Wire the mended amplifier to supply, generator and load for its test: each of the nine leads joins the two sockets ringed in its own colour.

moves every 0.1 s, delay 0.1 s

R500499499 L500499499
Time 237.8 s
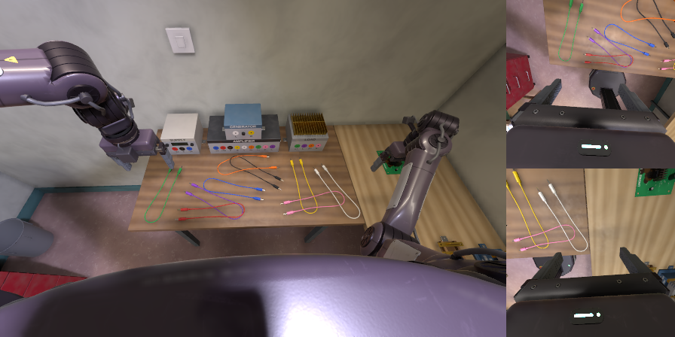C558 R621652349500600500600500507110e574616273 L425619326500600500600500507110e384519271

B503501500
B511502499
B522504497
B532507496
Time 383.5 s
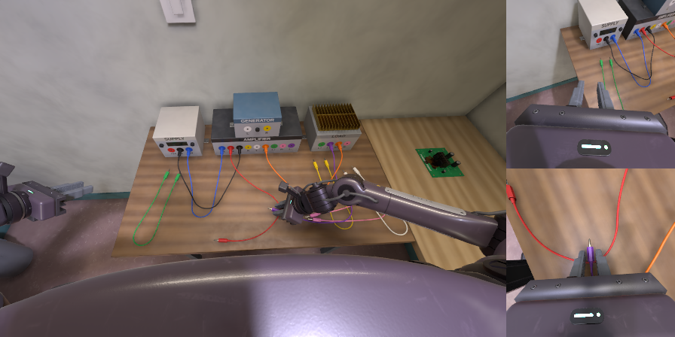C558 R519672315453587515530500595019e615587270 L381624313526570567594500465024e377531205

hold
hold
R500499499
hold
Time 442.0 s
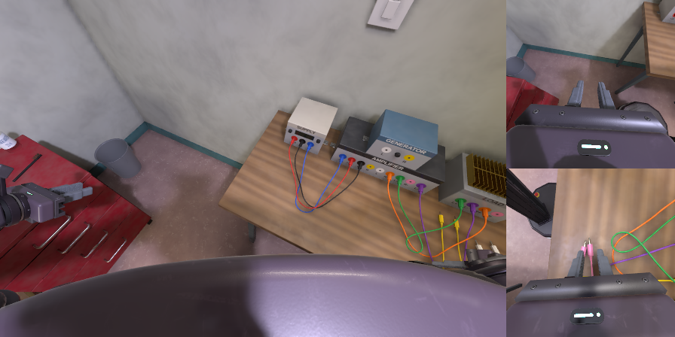C558 R633663268453587515530500595024e627532256 L381625312526570567593500464027e377525210

R513513495496500489500
R514517495495501486500
R511518496496501487500
R506516497497500492500
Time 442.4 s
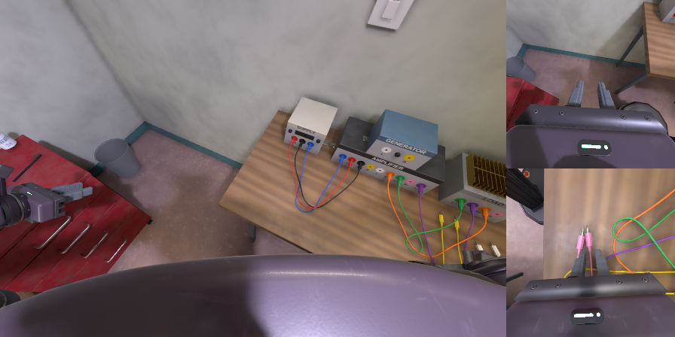C558 R637669267467594511531500595013e627532257 L380625312526570567593500464027e377525210

R502512497
R501506499500500499500
hold
hold
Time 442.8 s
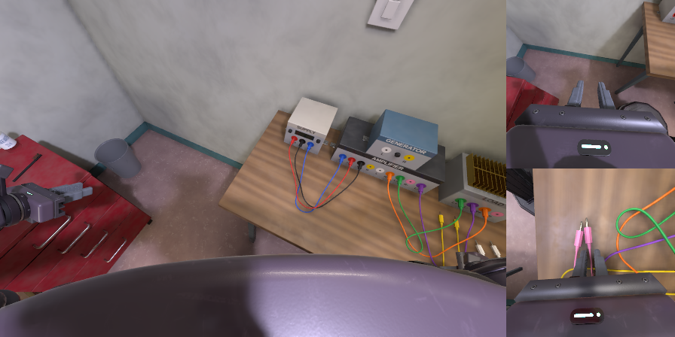C558 R639673266472596509531500595013e628535257 L381625312526570567593500464027e377525210

R500500500500500500487
hold
hold
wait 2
R499500498
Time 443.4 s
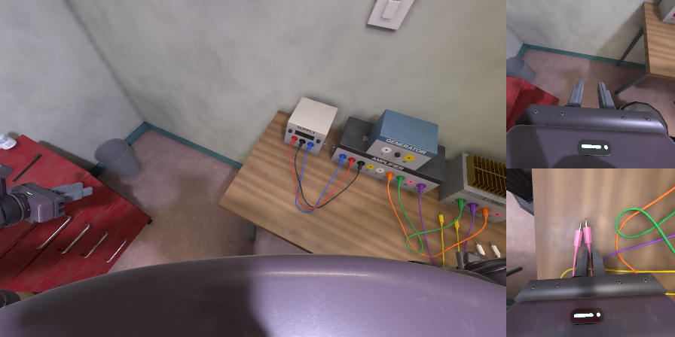C558 R639673266472596509531500595004e628535257 L381625312526570567593500464027e377525210

R499499499500501500500
R499498501500505500500
R500497504501509500500
R501498505500510500500
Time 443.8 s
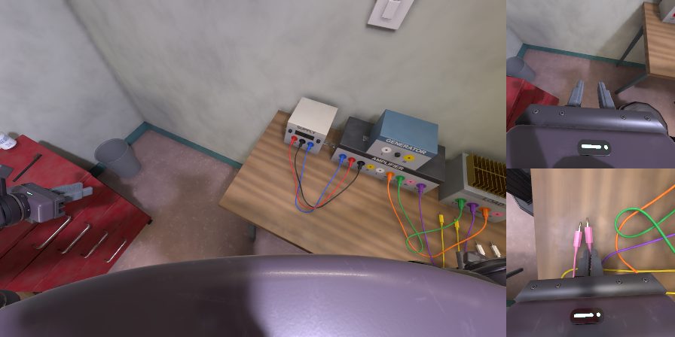C558 R639673267472596510534500594003e628535257 L381625312526570567593500464027e377525210

R501501505500509500519
R500501503500506500500
hold
hold
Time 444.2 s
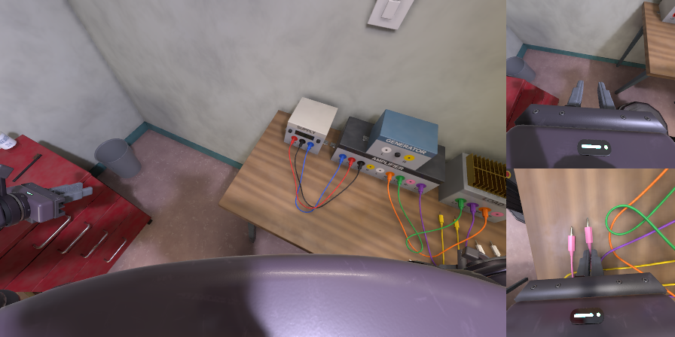C558 R639673269473596513546500589003e628535256 L381625312526570567593500464027e377525210

hold
hold
hold
hold
R495498502503500503500
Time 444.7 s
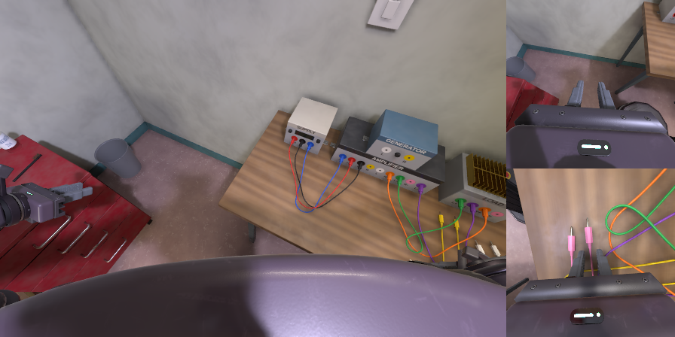C558 R639673269474596513546500589022e628534256 L381625312526570567593500464027e377525210

R490497505505500507500
R488498506505500509500
R488499506505500510500
R489500505505500509500
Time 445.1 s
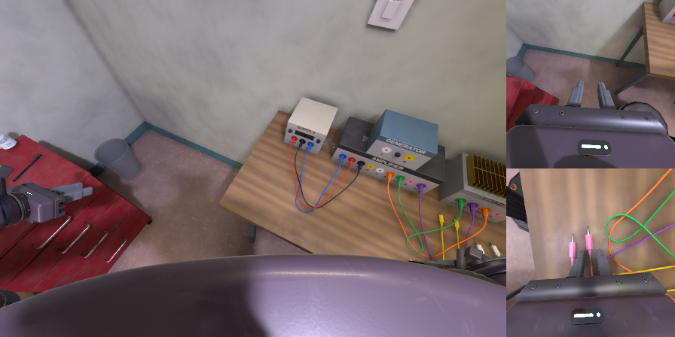C558 R635672271465592518546500589022e628536255 L381625312526570567593500464027e377525210

R491500504504500507500
R495500503502500504500
hold
hold
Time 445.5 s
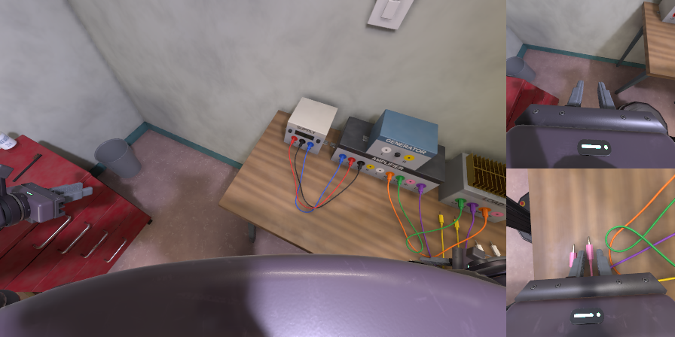C558 R632673273456587523546500589022e629540253 L380624312526570567593500464027e377525210

R499500499
R500500499500500500478
R500500499
hold
hold
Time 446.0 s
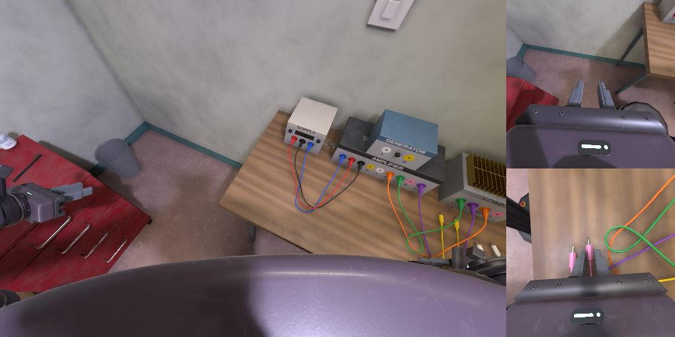C558 R632673273456587522546500589013e629540253 L381625312526570567593500464027e377525210

hold
hold
R500494499
R501486498
R502476499501502500500
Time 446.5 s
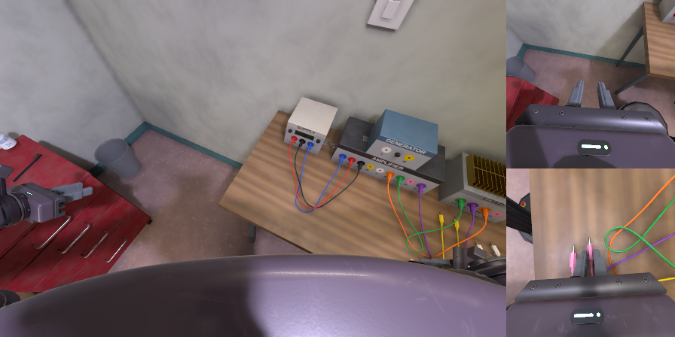C558 R632671273456587523546500589012e629540253 L380624312526570567593500464027e377525210

R501468500501506500500e494475508
R502467502500510500500
R502470505500514501500
R502475510500517501500
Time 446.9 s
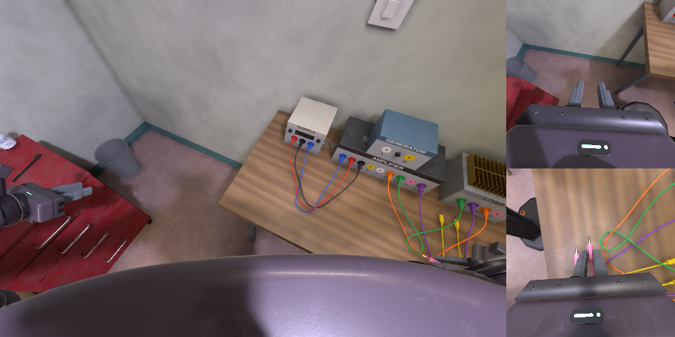C558 R633658274459587528556500583012e627529256 L381624312526570567593500464027e377525210

R502478514500517500500
R502482518500517500500
R501486522501517500500
R500491524501518500500
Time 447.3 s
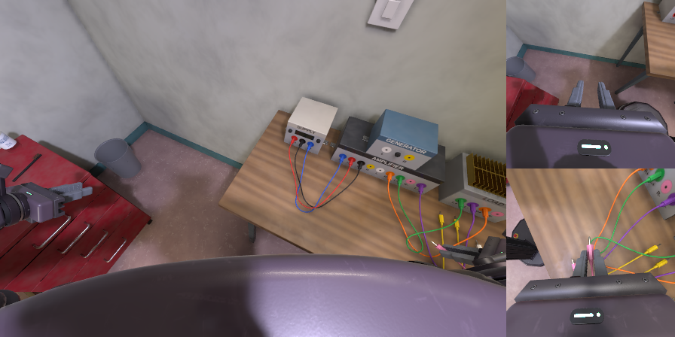C558 R634649281467587538576500565012e623519255 L381624312526570567593500464027e377525210

R500494526500518500500
R500497526500517500500
R501499526500517500500
R501499526500518500500
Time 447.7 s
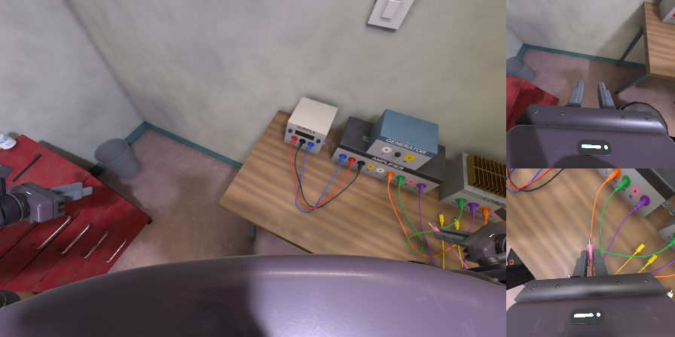C558 R634647293479587545590500543012e622515253 L381624312526570567593500464027e377525210

R500499525500518500500
R500499525500517499500
R500500525500517499500
R500501526500517500500
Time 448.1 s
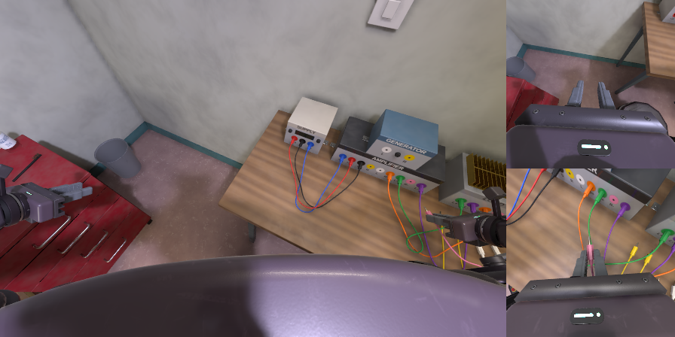C558 R634647304492587549599500517012e622515251 L381624312526570567593500464027e377525210

R501502525500518500500
R502503524500518500500e504509503
R502506523500517500500
R503509522500517500500
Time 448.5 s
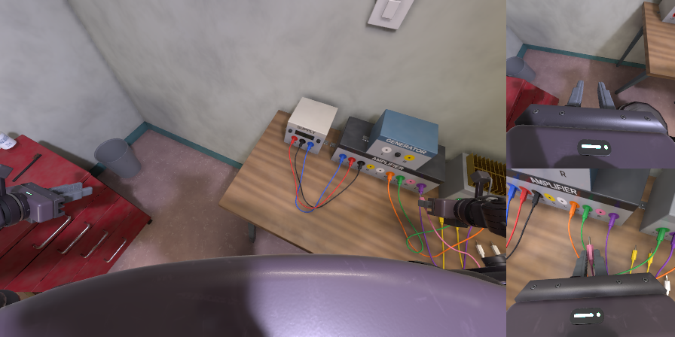C558 R634648316505587549599500489012e623518251 L381624312526570567593500464027e377525210

R504511522500518500500
R506515519500517500500
R506518516500516500500
R505520512500512499500
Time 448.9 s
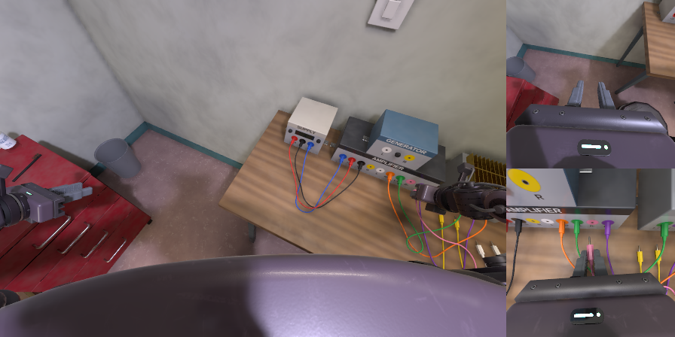C558 R636655325518587546593500464012e627528252 L381624312526570567593500464027e377525209

R505519509500506499500
R503513505
R501505502
hold
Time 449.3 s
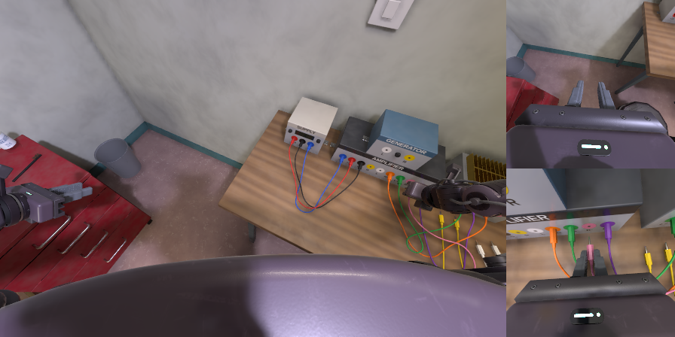C558 R638662329522587544590500456012e629540252 L380624312526570567593500464027e377525209

hold
hold
hold
R502500503
R504500507501500500500
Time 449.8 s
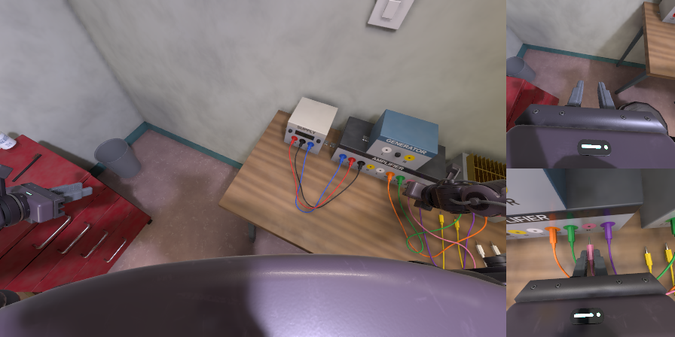C558 R638662329522587544590499456012e629541252 L381624312526570567593500464027e377525209

R505499508
R505499508
R504499507
R503499506
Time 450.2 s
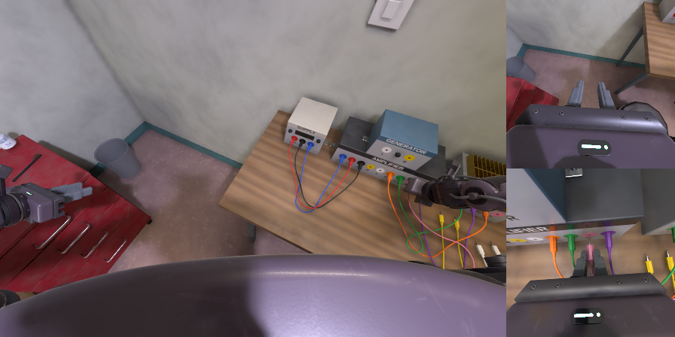C558 R640662333522586545590500456012e630543253 L381624312526570567593500464027e377525209

R503499505
R503498506
R502499504
hold
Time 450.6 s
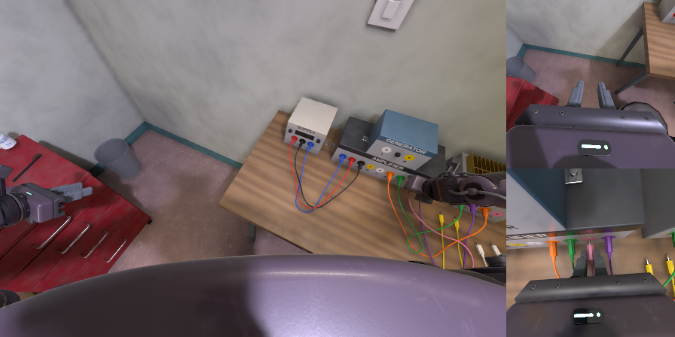C558 R641662335522587545590500456012e630546253 L381624312526570567593500464027e377525210

hold
R503499506
R505498508502501500500
R506497510502501499500
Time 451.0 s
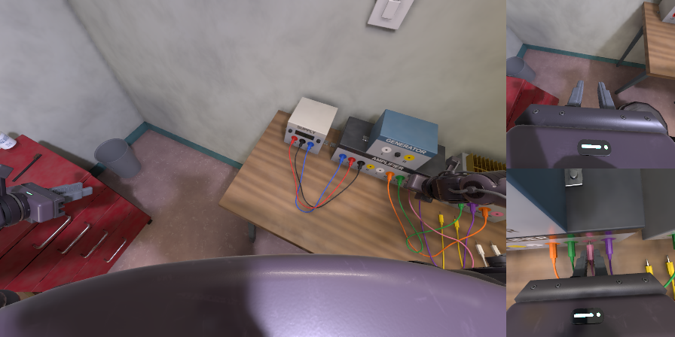C558 R641662336522587545590500456012e630546253 L381624312526570567593500464027e377525210

R507496512503500498500
R508495514
R509494516
R508495514504501498500
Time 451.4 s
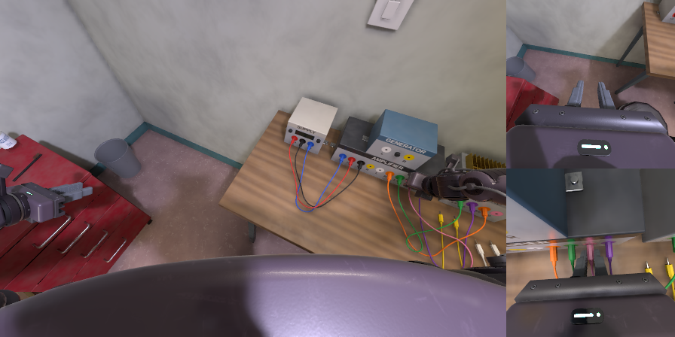C557 R643662339522587544590499456012e630548254 L381624312526570567593500464027e377525211

R507496511
R505497508503500499500
R503499504502500500500
R501500501501500500500
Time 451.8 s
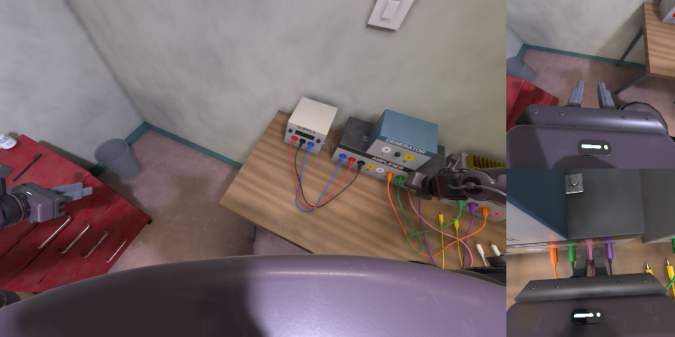C557 R642662338523587544590499456012e630549254 L381624312526570567593500464027e377525210

R499501498
hold
R499501499500500501500
hold
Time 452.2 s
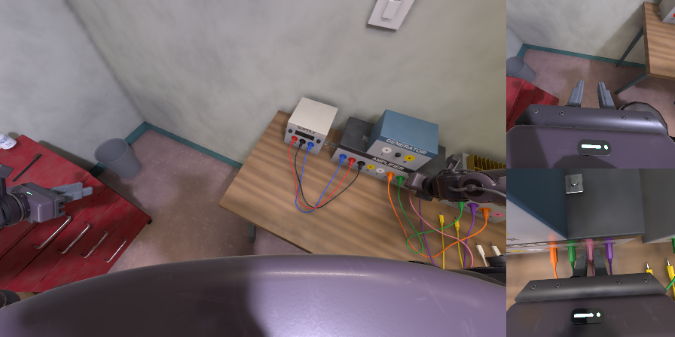C558 R642662337523586545590499456012e630547253 L381625312526570567593500464027e377525210

hold
R499501499500500500512
hold
R499501498
hold
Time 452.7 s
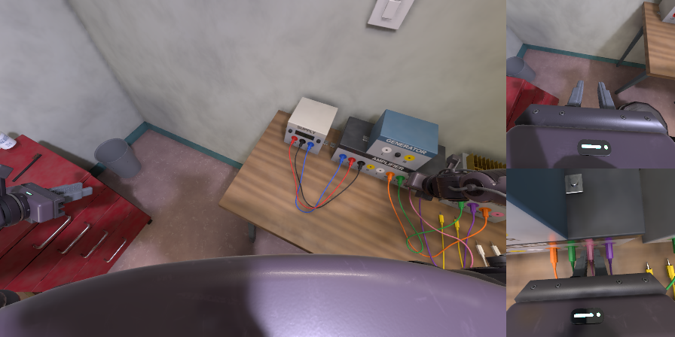C558 R642662338523586545590500456013e630547253 L381624312526570567593500464027e377525210

hold
hold
R499498498
R498491494
R495482489500499500500
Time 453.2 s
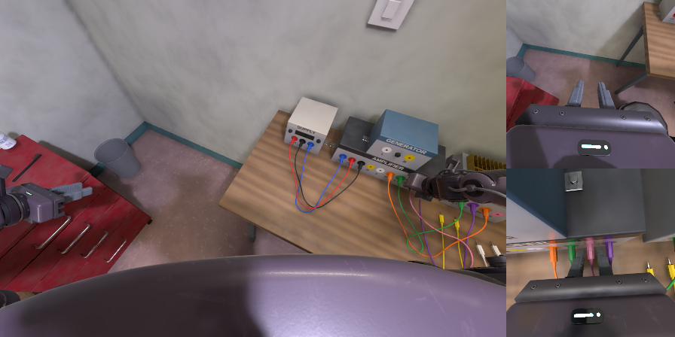C558 R642662337522587545590500456024e630547253 L381624312526570567593500464027e377525209

R493476481500497500500
R490476473500493500500
R490482471500488500500
R491489473500484500503
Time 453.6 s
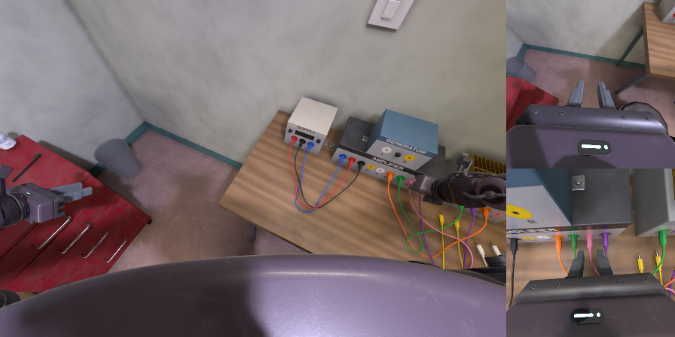C558 R639653329520587546592500461024e628532252 L381624312526570567593500464027e377525209

R492494474500483501500
R493496473500482501500
R493498473500482500500
R492500472500482500503
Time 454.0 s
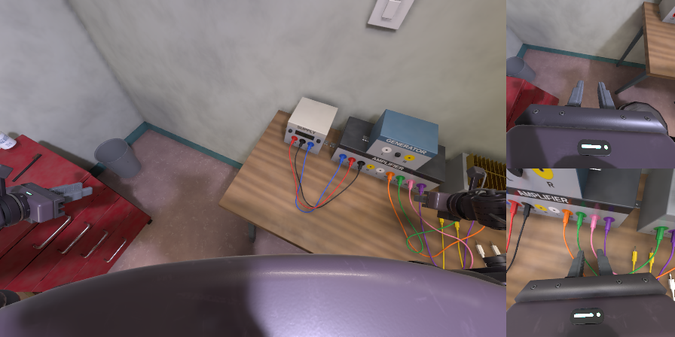C558 R635650317507587549599500485024e625521251 L381624312526570567593500464027e377525209

R493500472500482500500
R493500472500482500500
R493500472501482500500
R493500471500482500500
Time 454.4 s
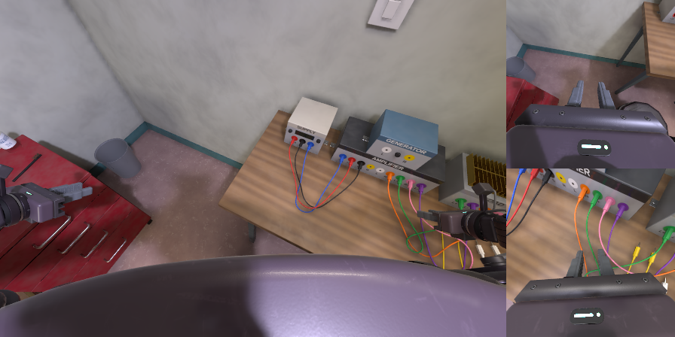C558 R632650306494587549599500513027e623517252 L381624312526570567593500464027e377525210

R493500472500482500500e499499507
R493500472500482501500
R492501471500483501500
R492501471500483500500
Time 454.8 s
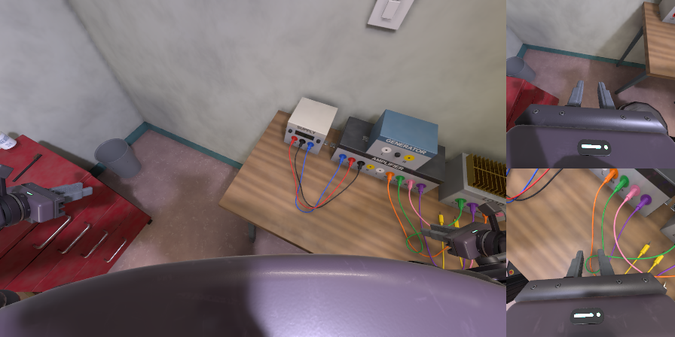C558 R629650293480587546592500540027e622517254 L381625312526570567593500464027e377525210

R493500470500482500500
R493500471500482500500
R493502471500482500500
R493503471500482500500
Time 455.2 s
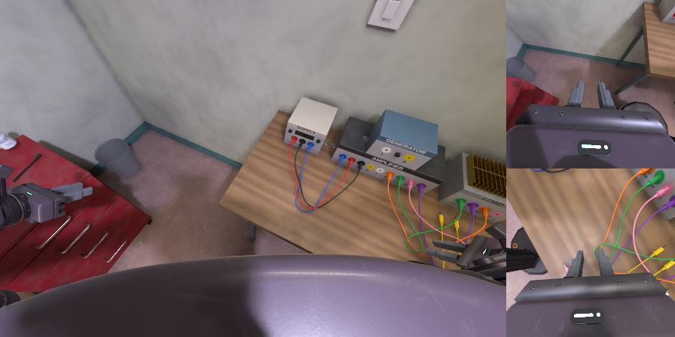C558 R626650280469587539577500563027e623517255 L381625312526570567593500464027e377525210

R494505471500483500500
R494507472500483500500
R494512475500482501500
R495518479500483501500
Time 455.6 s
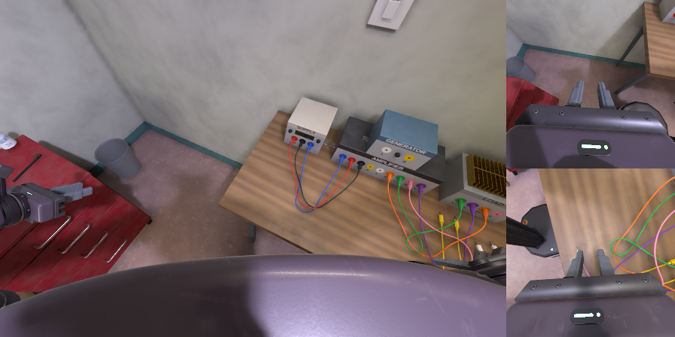C558 R623652268459587529558500582027e624521257 L381625312526570567593500464027e377525210

R497522487500488500500
R499522493500492499500
R500513497
R500503499500499500500
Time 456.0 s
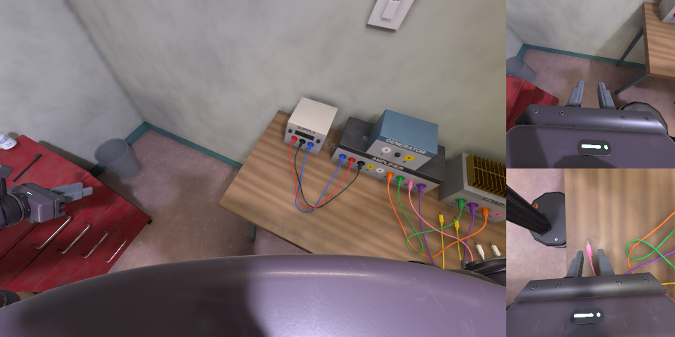C558 R622662262454587520540500592027e626529257 L380625312526570567593500464027e377525210

hold
hold
R497507500500498500500
R494514500500496501500
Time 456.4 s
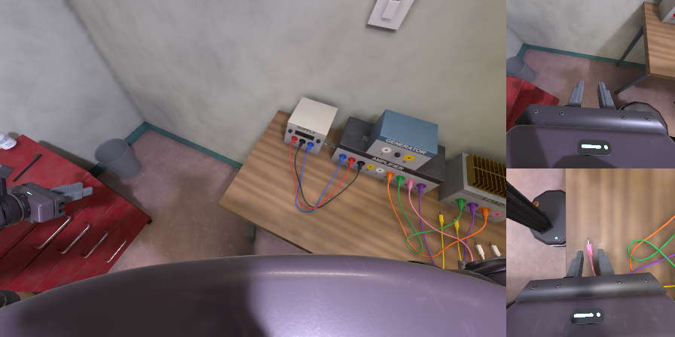C558 R622662262454587520539500592027e627530257 L381625312526570567593500464027e377525210

R494517500501496502500
R497517500501497501500
R498514500
R499510499
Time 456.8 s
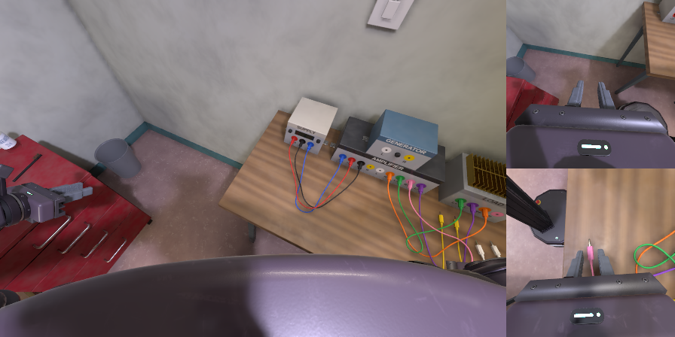C558 R620670262451585518534500594027e628536255 L381625312526570567593500464027e377525210

R500505499500500500500
R500502499
hold
hold
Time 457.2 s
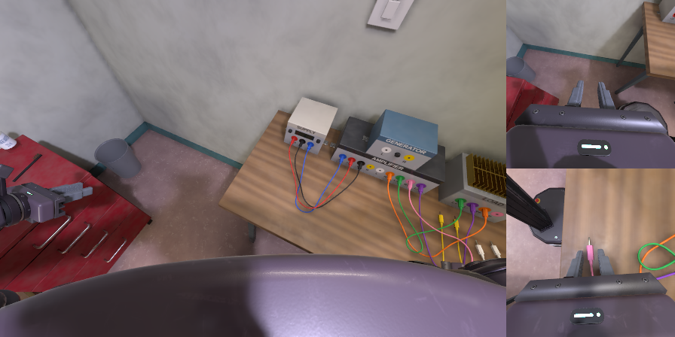C558 R620673262451585518534500594027e629539255 L381625312526570567593500464027e377525210

R500499500500500500473
hold
hold
hold
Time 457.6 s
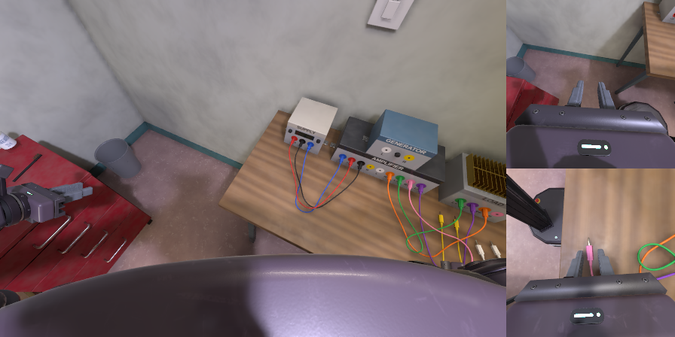C558 R620673262451585517534500594022e629539255 L381625312526570567593500464027e377525210

hold
hold
R500498498
R501491498
R503482499500501500500
